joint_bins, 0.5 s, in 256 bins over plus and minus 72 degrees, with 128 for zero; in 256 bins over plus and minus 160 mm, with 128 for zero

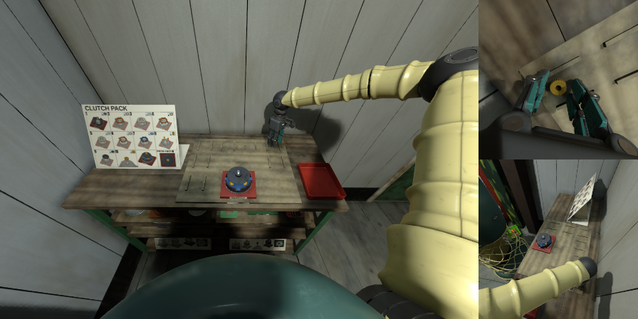R joints 119 38 43 92 -66 -63 0, 815 -272 840, 0 0 -100, -63 78 0, 44. Torso joints 544. Base. Head -5 45. Camera 132 -9 1395, 71 -7 -71, -9 -100 0

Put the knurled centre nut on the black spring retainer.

128 128 128 128 128 128 129 41 128 128 128 128 128 128
